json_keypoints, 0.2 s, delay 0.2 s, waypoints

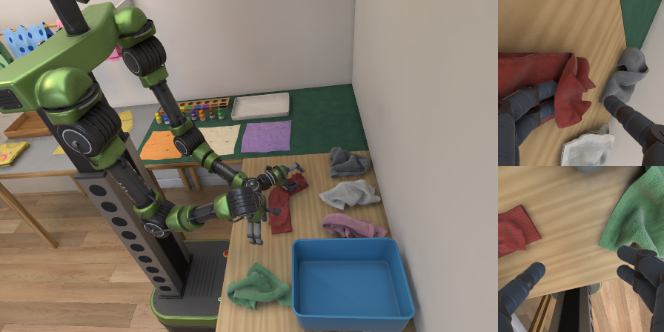R 474 -225 162, 0 0 -100, -18 -98 0, 78, tips 0 -48 146, 12 47 147, -12 47 147. L 595 132 44, 63 48 -61, 48 38 79, 49, tips 0 34 146, 12 -32 147, -12 -32 147. Base. Camera 651 -893 1062, -18 73 -66, 98 9 -17
{"right": {"points": [473.4, -225.4, 281.6, 482.6, -177.0, 161.8, 464.9, -273.0, 161.4], "thumb": [0.0, -48.0, 145.8], "index": [11.5, 46.6, 146.7], "middle": [-11.5, 46.8, 146.8]}, "left": {"points": [519.7, 73.5, 117.7, 611.4, 144.6, 71.6, 578.3, 118.5, 17.1], "thumb": [0.0, 33.7, 145.6], "index": [11.5, -32.3, 146.6], "middle": [-11.5, -32.2, 146.7]}, "base": [0.0, 0.0, 0.000]}

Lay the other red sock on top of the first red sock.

{"right": {"points": [473.6, -225.2, 281.3, 482.8, -177.0, 161.5, 465.1, -272.5, 161.2], "thumb": [0.0, -47.7, 145.2], "index": [11.5, 47.0, 146.7], "middle": [-11.5, 46.6, 146.5]}, "left": {"points": [519.6, 73.5, 129.2, 608.7, 142.6, 74.7, 570.5, 112.6, 21.6], "thumb": [0.0, 34.2, 145.6], "index": [11.5, -33.8, 146.5], "middle": [-11.5, -33.6, 146.6]}, "base": [0.0, -0.8, 0.000]}
